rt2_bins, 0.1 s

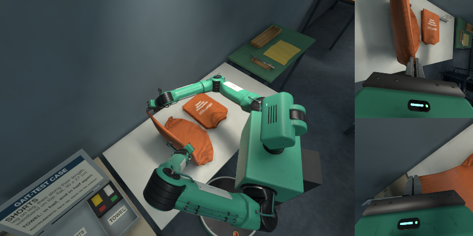R 760 -267 1196, 69 4 -72, -59 -54 -60, 3. L 426 -46 1205, 2 -64 -77, -61 -62 50, 4. Base. Camera 300 424 2240, 19 -53 -82, -96 -28 -4

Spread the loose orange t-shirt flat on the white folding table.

0 125 124 128 128 128 128 243 125 124 128 128 128 128 255 131 132 128
